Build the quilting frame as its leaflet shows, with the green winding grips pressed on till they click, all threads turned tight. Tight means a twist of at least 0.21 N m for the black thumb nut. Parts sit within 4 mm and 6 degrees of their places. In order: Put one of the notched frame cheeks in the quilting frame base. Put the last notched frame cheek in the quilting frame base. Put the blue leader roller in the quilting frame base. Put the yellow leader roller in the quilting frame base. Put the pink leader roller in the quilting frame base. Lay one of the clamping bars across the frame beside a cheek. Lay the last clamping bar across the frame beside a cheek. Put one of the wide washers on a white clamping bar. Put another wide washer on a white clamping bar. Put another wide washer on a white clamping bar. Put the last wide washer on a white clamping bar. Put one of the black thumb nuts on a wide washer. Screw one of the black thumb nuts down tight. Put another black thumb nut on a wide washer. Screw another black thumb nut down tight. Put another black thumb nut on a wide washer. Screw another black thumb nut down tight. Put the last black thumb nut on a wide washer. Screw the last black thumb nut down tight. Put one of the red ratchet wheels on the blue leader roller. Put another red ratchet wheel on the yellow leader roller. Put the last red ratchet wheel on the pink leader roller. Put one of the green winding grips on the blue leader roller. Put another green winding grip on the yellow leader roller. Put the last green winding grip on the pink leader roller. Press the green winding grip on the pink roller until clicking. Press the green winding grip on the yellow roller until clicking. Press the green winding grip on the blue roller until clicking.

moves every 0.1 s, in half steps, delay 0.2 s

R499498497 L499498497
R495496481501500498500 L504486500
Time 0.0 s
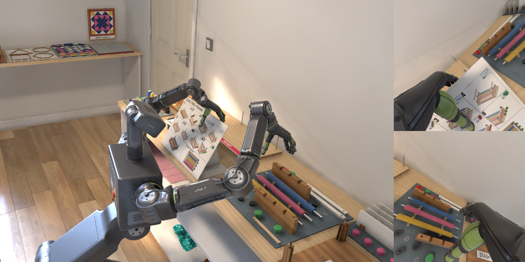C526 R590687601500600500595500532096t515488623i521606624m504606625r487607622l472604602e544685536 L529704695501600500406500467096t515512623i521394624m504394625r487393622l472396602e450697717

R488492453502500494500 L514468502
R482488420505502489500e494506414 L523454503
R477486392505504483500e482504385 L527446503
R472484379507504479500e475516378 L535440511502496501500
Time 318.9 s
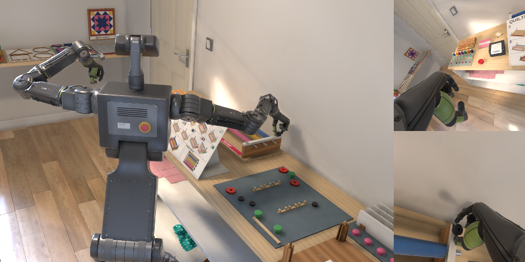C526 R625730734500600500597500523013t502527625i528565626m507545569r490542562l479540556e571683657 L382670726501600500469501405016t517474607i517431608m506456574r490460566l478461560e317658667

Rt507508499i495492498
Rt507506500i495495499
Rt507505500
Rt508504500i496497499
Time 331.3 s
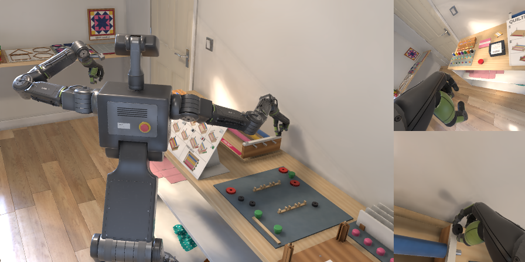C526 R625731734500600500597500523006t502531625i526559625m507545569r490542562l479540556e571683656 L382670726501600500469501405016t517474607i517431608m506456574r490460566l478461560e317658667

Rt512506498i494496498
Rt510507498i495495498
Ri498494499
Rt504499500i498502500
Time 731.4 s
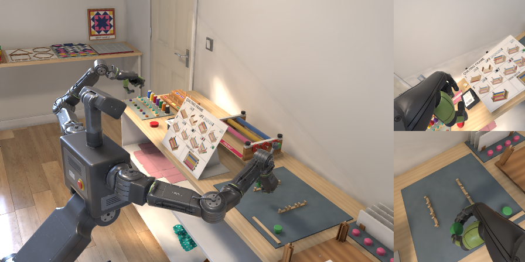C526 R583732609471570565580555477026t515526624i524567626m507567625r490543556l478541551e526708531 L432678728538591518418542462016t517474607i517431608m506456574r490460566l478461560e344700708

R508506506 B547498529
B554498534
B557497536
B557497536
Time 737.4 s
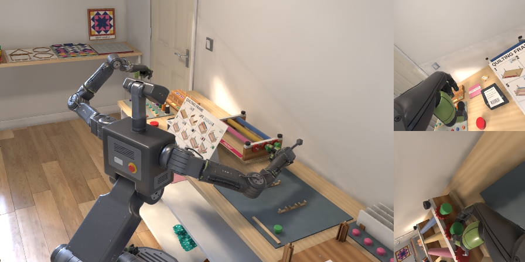C526 R608740703452499588546585526026t515526624i524567626m507567625r490543556l478541551e570727595 L439678765533591526428542444016t517474607i517431608m506456574r490460566l478461560e357700725

R496496505
R499498498
hold
hold
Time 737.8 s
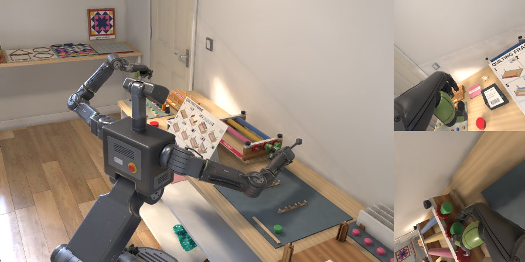C526 R608740704452499588546585526026t515526624i524567625m507567625r490543556l478541551e571726595 L439678765533591526428542444016t517474607i517431608m506456574r490460566l478461560e357700725

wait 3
Rt501516496i499492498m499493497
Rt500504499i500498499m500498499
Rt500498500i500502500m500502500
Rt500496500i500504500m501504500
Rt500494500i500507500m500506500r500500501l500500501
Rt500494500m500507500r500500503l500499503
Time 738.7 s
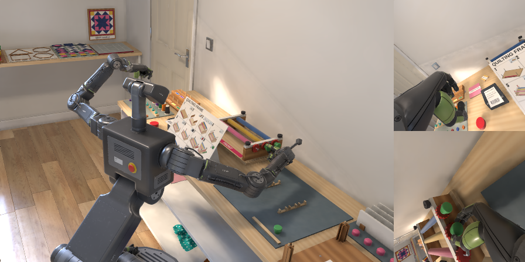C526 R608740704452499588546585526029t515524625i524568625m507568625r490543556l478541551e571726595 L439678765533591526428542444016t517474607i517431608m506456574r490460566l478461560e357700725

Rt500497500m500504500r500499504l501497504
Rm500501500r500498507l501498505
Rt500501500r500499504l500499503
Rr500501503l500500502
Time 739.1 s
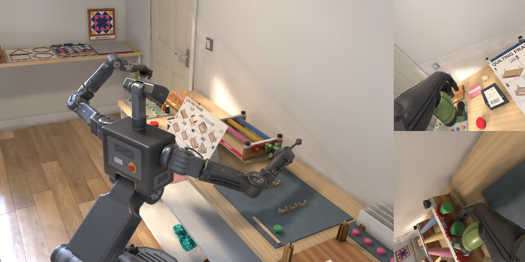C526 R608740704452499588546585526041t515519624i524574625m507575625r490542559l479539554e571726595 L439678765533591526428542444016t517474607i517431608m506456574r490460566l478461560e357700725

Rr500500502l500500502
hold
Rl500500502
Rr500500502
R499496498r500500502l500500502
R501496497r500499501
hold
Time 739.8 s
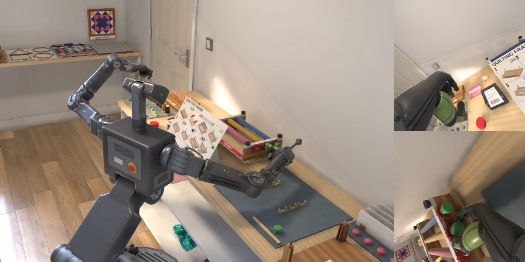C526 R608740704452499588546585526040t515519624i524575625m507574625r490541566l478539559e571726595 L439678765533591526428542444016t517474607i517431608m506456574r490460566l478461560e357700725

hold
hold
R509498477t500495500i500504500m500505500
R522498456497500499500
R531492433485498491500
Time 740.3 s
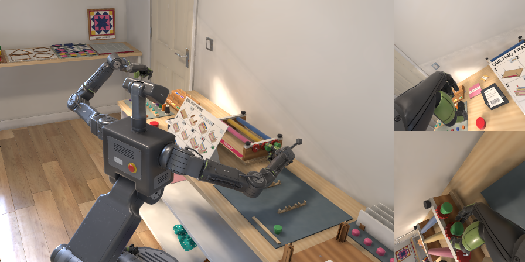C526 R608740703452499588546585527040t515519624i524575625m507574625r490540566l478539560e571726595 L439678765533591526428542444016t517474607i517431608m506456574r490460566l478461560e357700725

R530484420471496480500
R526476407456496471500
R521472399444496464500
R521474394440496462500
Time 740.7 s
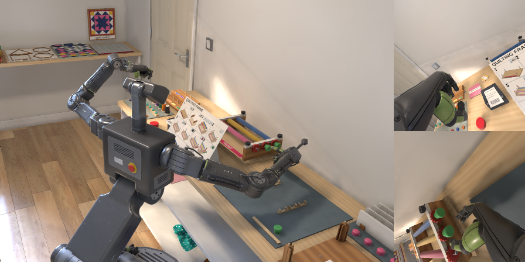C526 R615739688451517586554583514049t515515624i524578625m507579625r490540566l478539560e572718586 L439678765533591526428542444016t517474607i517431608m506456574r490460566l478461560e357700725

R520478397444496464500
R515484419457496473500
R509490447469498482500
R503496475484498489500
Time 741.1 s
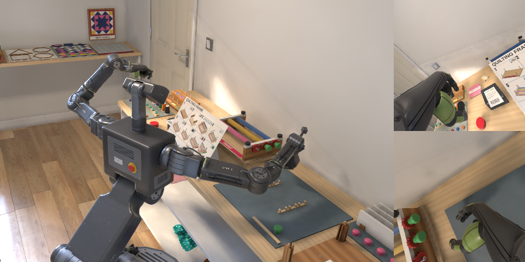C526 R619735666460561568574566485049t515515624i524578625m507579625r490540566l478539560e572709579 L439678765533591526428542444016t517474607i517431608m506456574r490460566l478461560e357700725

R500496493
hold
hold
hold
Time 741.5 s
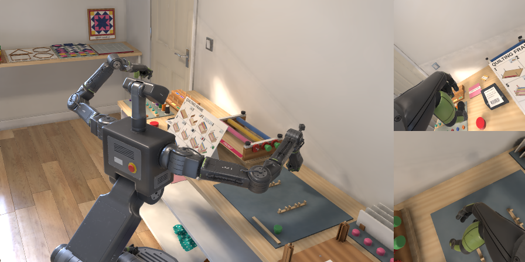C526 R620735660464570561578559479049t515515624i524578625m507579625r490540566l478539560e572708579 L439678765533591526428542444016t517474607i517431608m506456574r490460566l478461560e357700725

hold
R497498502
hold
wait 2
B499501496
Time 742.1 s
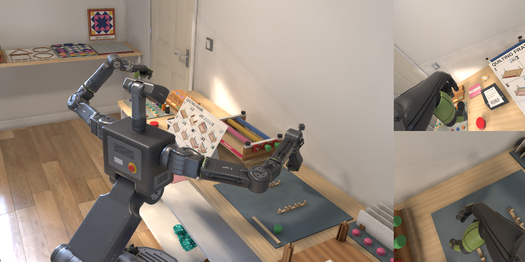C526 R620735661463570561578559479049t515515624i524578625m507579625r490540566l478539560e572708579 L439678765533591526428542444016t517474607i517431608m506456574r490460566l478461560e357700725

B497504485
R499498498 B494508469
B492512453
B490516442
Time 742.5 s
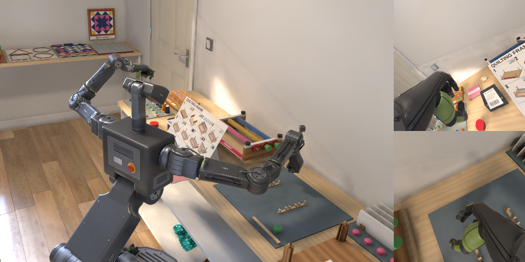C526 R620736653466570563577559475049t515515624i524578625m507579625r490540566l478539560e567709573 L444678765534591524426542448016t517474607i517431608m506456574r490460566l478461560e359700729

B489518435
B488519432
B488518433
B489516438
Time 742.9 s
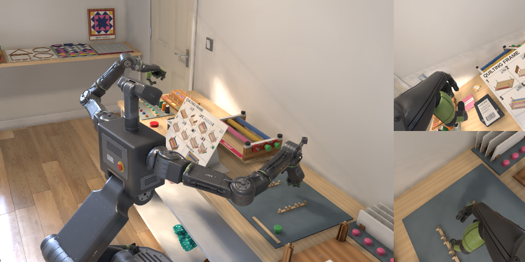C526 R614735620479570568571559461049t515515624i524578625m507579625r490540566l478539560e547709552 L461678763538591517417542463016t517474607i517431608m506456574r490460566l478461560e372700744

B491513448
B494510462
B496506477
hold
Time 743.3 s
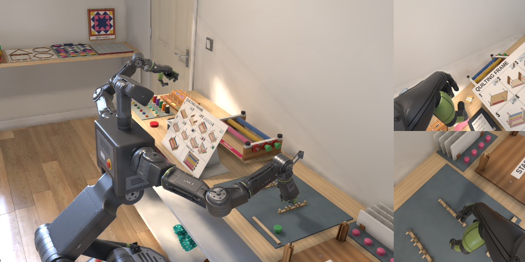C526 R604735594490570571564559451049t515515624i524578625m507579625r490540566l478539560e527709537 L476678760541591511412542476016t517474607i517431608m506456574r490460566l478461560e385700755

hold
hold
hold
hold
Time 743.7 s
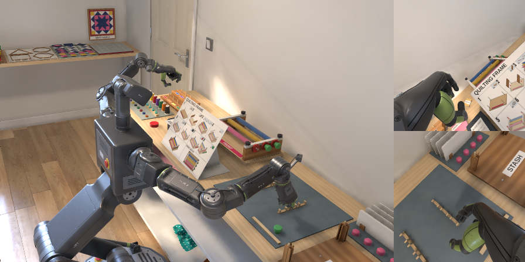C526 R603735592491570571563559450049t515515624i524578625m507579625r490540566l478539560e526709536 L478678759541591510412542477016t517474607i517431608m506456574r490460566l478461560e386700755

hold
R497500491489500498500
R496502478476500496500
R493506461463498494500
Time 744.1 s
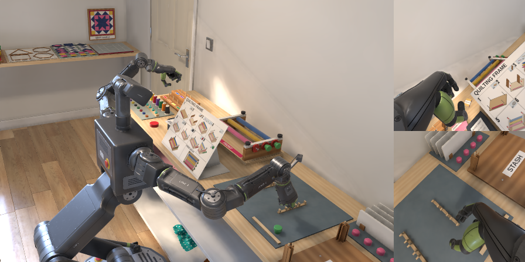C526 R603736591491572568564557448049t515515624i524578625m507579625r490540566l478539560e526708536 L478678759541591510412542477016t517474607i517431608m506456574r490460566l478461560e386700755

R490512447454498493500
R486514435445498492500
R483514433441498491500
R481518439445496492500
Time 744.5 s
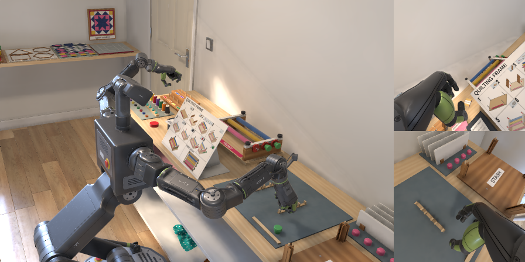C526 R601739579495591541566534433049t515515624i524578625m507579625r490540566l478539560e525707535 L478678759541591510412542477016t517474607i517431608m506456574r490460566l478461560e386700755

R480522448451498494500
R485526465463498494500
R491528484475498495500
R494520494487500498500
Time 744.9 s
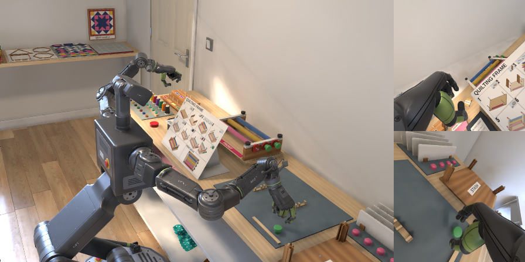C526 R597744567500600506569505428049t515515624i524578625m507579625r490540566l478539560e523708532 L478678759541591510412542477016t517474607i517431608m506456574r490460566l478461560e386700755

hold
hold
hold
R494506494
R490516486
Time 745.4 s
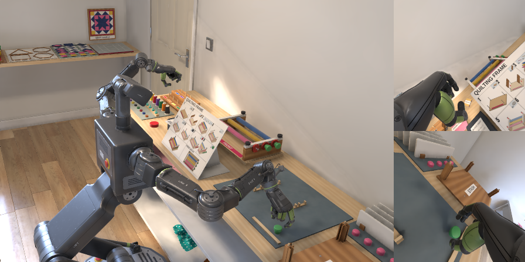C526 R597747566500600500569500427049t515515624i524578625m507579625r490540566l478539560e523708532 L478678759541591510412542477016t517474607i517431608m506456574r490460566l478461560e386700755

R490524486
R494524494
R497520498
R498516499
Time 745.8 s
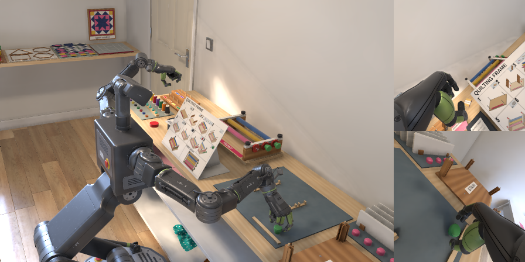C526 R595752563500600500569500427049t515515624i524578625m507579625r490540566l478539560e521709530 L478678759541591510412542477016t517474607i517431608m506456574r490460566l478461560e386700755

R498508499
R498502499
hold
R500498500
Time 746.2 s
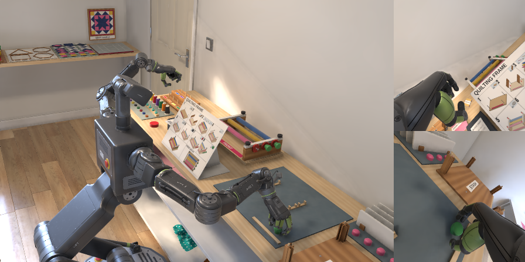C526 R595754563500600500569500427049t515515624i524578625m507579625r490540566l478539560e520709530 L478678759541591510412542477016t517474607i517431608m506456574r490460566l478461560e386700755

Rt500507500i500495500m500495500
hold
Ri500495500
Rt500505500i499495500m500495500
Rt500504500i500495500m500495500
Rt500504500i500495500
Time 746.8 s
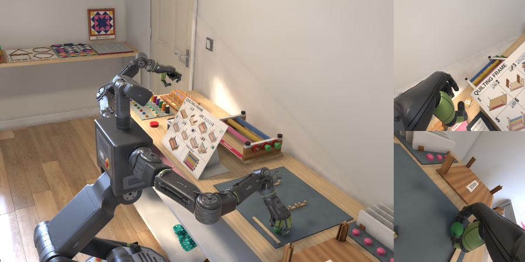C526 R595754563500600500569500427038t515521624i524573625m507574625r490540566l478539560e520709530 L478678759541591510412542477016t517474607i517431608m506456574r490460566l478461560e386700755

Rt500504500i500495500m500495500
Rt500505500i500495500m500495500
Rt500500499i500499500m500498500
Rt501509498i499496499m499498499r500500499l501500499
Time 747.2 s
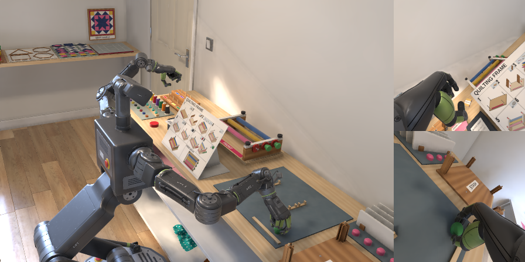C526 R595754563500600500569500427030t515524625i524568626m507569625r490540566l478539560e520709530 L478678759541591510412542477016t517474607i517431608m506456574r490460566l478461560e386700755

Rt502518495i499493498m499494498r500500497l501500497
Rt502525493i498489497m499491496
Rt502523493m500490496r500500497l501500497
Ri498487496m500489496r500500497l501500497
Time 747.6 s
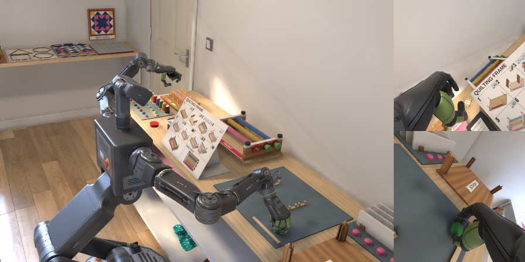C526 R595754563500600500569500427026t515526624i524567626m506568625r490540564l479539558e520709530 L478678759541591510412542477016t517474607i517431608m506456574r490460566l478461560e386700755

Rr500500497
Rt502522493r500500497l500500498
Rr500500497l500500498
R500494500
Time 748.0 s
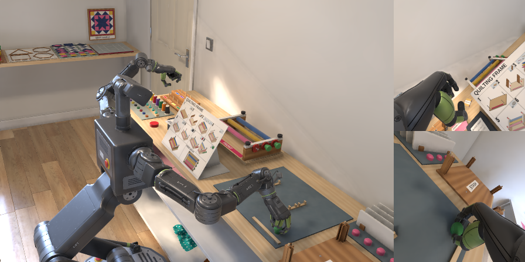C526 R595754563500600500569500427025t515527624i524567625m506568625r491540560l479539555e520709530 L478678759541591510412542477016t517474607i517431608m506456574r490460566l478461560e386700755

R500476500r499501498l500501498
R499454502502500501500
R499438509508498503500
R498436521518498505500
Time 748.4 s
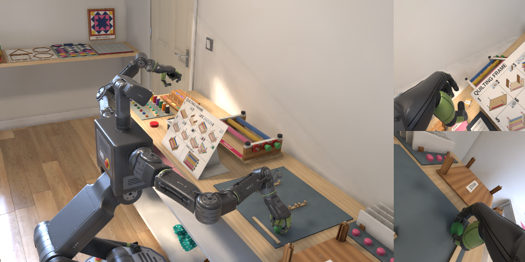C526 R595751563500600500569500427025t515527624i524567625m506568625r490540558l479540553e521709530 L478678759541591510412542477016t517474607i517431608m506456574r490460566l478461560e386700755

R496456553538498511500r500501499l500501499e509486508
R494478588555498515500
R497486604564498517500
R501484605564496517500r500502499l500501499
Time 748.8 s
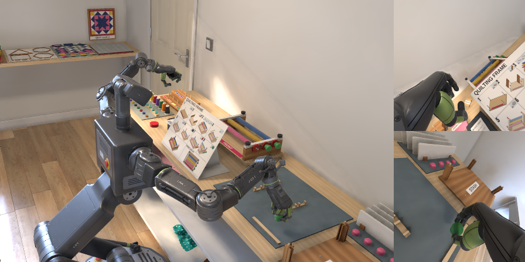C526 R595740572494598521569519431025t515527624i524567625m506568625r490541557l478541552e523706532 L478678759541591510412542477016t517474607i517431608m506456574r490460566l478461560e386700755

R507476604558496515500
R510472599547498513500
R508476580530500509500
R505484557515500503500
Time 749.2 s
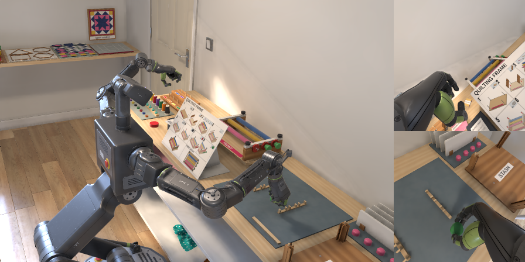C526 R595735597482578560566555449025t515527624i524567625m506568625r490543556l478542551e528708539 L478678759541591510412542477016t517474607i517431608m506456574r490460566l478461560e386700755

R503490528
R500496507
R498498499500500500500
hold
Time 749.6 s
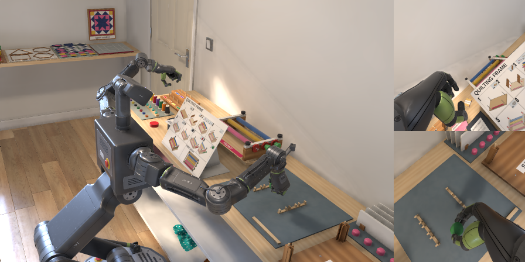C526 R596732607480571568565561455025t515527624i524567625m506568625r490543556l478542551e530709543 L478678759541591510412542477016t517474607i517431608m506456574r490460566l478461560e386700755

B501500501
B506504511
B516512528
B526519545
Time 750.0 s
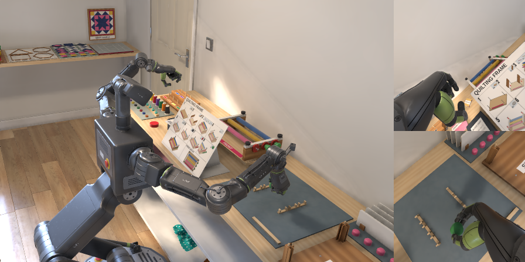C526 R597732609480570568565561456025t515527624i524567625m506568625r490543556l478542551e532709545 L477678760541591511412542477016t517474607i517431608m506456574r490460566l478461560e386700756

B531523554
B530523553
B524518542
B514510524
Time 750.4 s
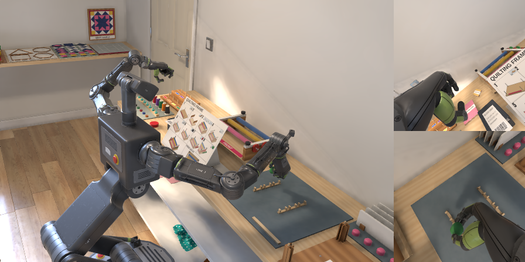C526 R603733651469571564571561466025t515527624i524567625m506568625r490543556l478542551e548709576 L463679782538591516417542464016t517474607i517431608m506456574r490460566l478461560e372700762

hold
hold
hold
hold
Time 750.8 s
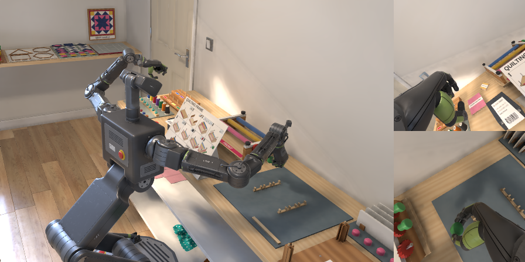C526 R604732660467571563573561469025t515527624i524567625m506568625r490543556l478542551e552709584 L457678785538591518419542460016t517474607i517431608m506456574r490460566l478461560e368700764

hold
hold
hold
hold
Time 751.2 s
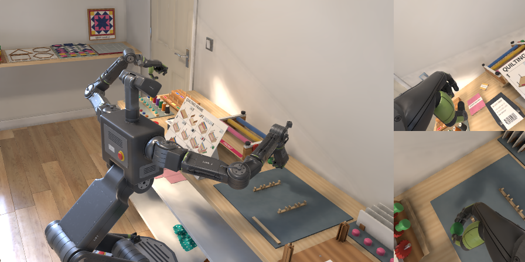C526 R604733661467571563573561469025t515527624i524567625m506568625r490543556l478542551e552709585 L458678786538591518418542460016t517474607i517431608m506456574r490460566l478461560e369700764

R486506497510500504500
R470516501521498510500 L499498499
R460526519532498516500
R460528542544498522500
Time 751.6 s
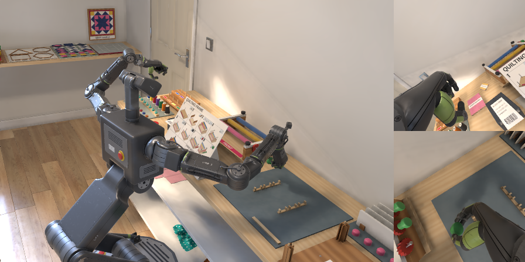C526 R602734661465567566571564472025t515527624i524567625m506568625r490543556l478542551e552709583 L458678786538591518418542460016t517474607i517431608m506456574r490460566l478461560e369700764

R475528561551498526500
R495524572553498526500
R515518578551498523500
R523510575546498522500
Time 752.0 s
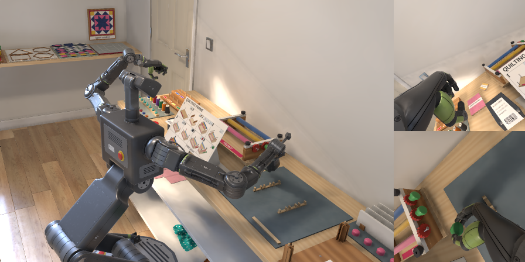C526 R595739674455530584558582502025t515527624i524567625m506568625r490543556l478542551e549718580 L457678786538591518418542460016t517474607i517431608m506456574r490460566l478461560e369700764

R515504561535500516500
R504500544521500510500
R497498523511500506500
hold
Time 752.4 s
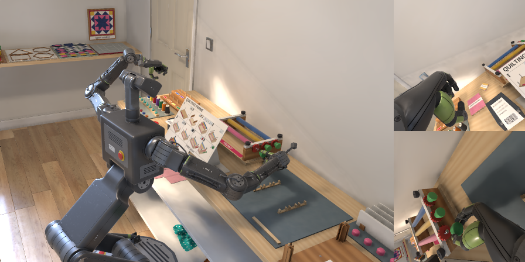C526 R599740688452502587547585524025t515527624i524567625m506568625r490543556l478542551e550727591 L458678786538591518418542460016t517474607i517431608m506456574r490460566l478461560e369700764

R499498499
hold
hold
hold
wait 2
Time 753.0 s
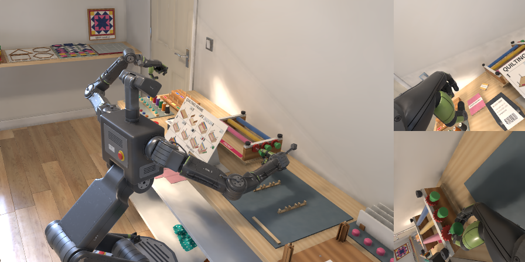C526 R598739689452500588546585526025t515527624i524567625m506568625r490543556l478542551e550727591 L458678786538591518418542460016t517474607i517431608m506456574r490460566l478461560e369700764

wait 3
R499498501
R496498504
R493498507
R491498508
R491498508
R493498507
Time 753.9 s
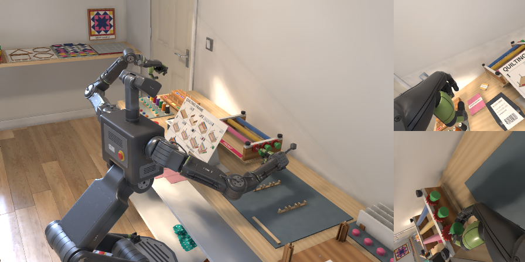C526 R598739690452500588546585526025t515527624i524567625m506568625r490543556l478542551e550728592 L458678786538591518418542460016t517474607i517431608m506456574r490460566l478461560e369700764

R496498507
R496498507
R494496506
R494496506
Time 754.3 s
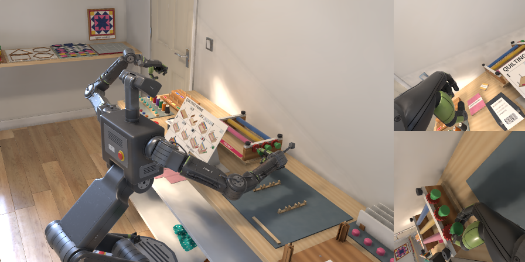C526 R597740692452500588546585526025t515527624i524567625m506568625r490543556l478542551e551728593 L458678786538591518418542460016t517474607i517431608m506456574r490460566l478461560e369700764

R496498504
R494498506
R494498506
R494498506
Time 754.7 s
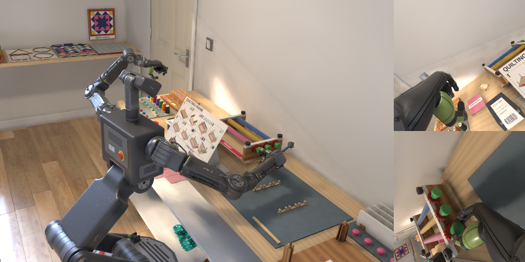C526 R596739694452500588546585526025t515527624i524567625m506568625r490543556l478542551e551728593 L458678786538591518418542460016t517474607i517431608m506456574r490460566l478461560e369700764

R496496507
R496496507
R494498506
R493498507
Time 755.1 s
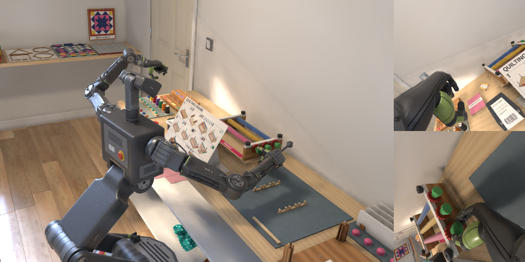C526 R595739695452500588546585526025t514527624i524567625m506568625r490543556l478542551e551728594 L458678786538591518418542460016t517474607i517431608m506456574r490460566l478461560e369700764

R499498499
hold
hold
hold
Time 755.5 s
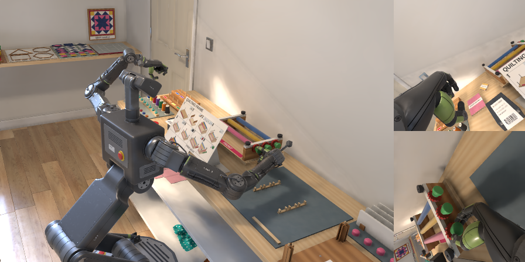C526 R595740695452500588546585526025t514527624i524567625m506568625r490543556l478542551e551728594 L458678786538591518418542460016t517474607i517431608m506456574r490460566l478461560e369700764

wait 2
Rt502520494i498489497m500491497
Rt501509498i499495499m500496499
Rt500499500i500501500m500501500
Rt500497500i500503500m500503500
Rt500496500i500504500m500505500
Rt500494500i500506500m500506500r500498502l500499501
Rm500505500r500498506l501498505
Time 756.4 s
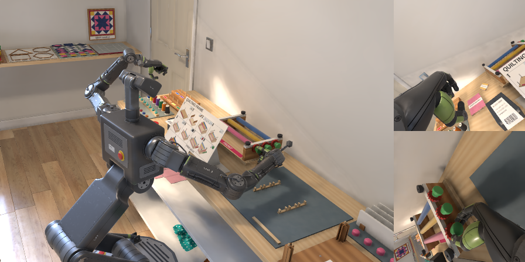C526 R595740696452500588546585526030t514524624i524569625m506570625r490543556l478542551e551728594 L458678786538591518418542460016t517474607i517431608m506456574r490460566l478461560e369700764

Rt501497500m500502500r500500505l500499504
Rr500499504l501498504
Rm500499500r500500502l501499504
Rr500500502l501499504
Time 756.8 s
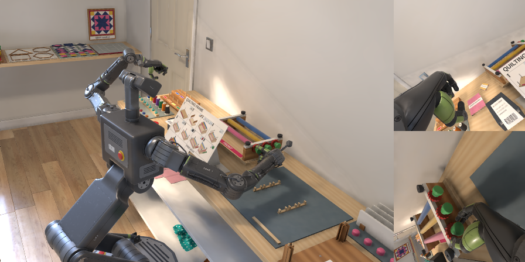C526 R594739696452500588546585526040t515519624i524574626m506575625r490541561l478540555e551729594 L458678786538591518418542460016t517474607i517431608m506456574r490460566l478461560e369700764

Rr500500502
Rr500500502
Rr500500502l500500501
Rr500500502
